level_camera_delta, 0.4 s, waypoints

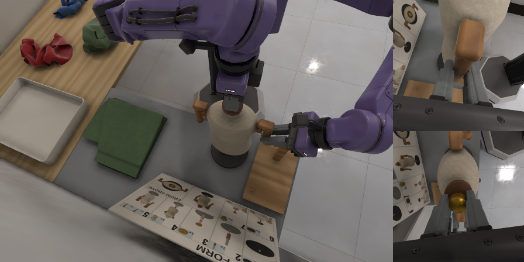R 31 418 245, 0 100 0, 25 0 97, 27. L 125 559 207, -69 68 24, 34 1 94, 20. Base. Camera 1559, -11 92 38, 99 12 0

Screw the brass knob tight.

R499498501500500500512 L500500501500500500480 B500500500
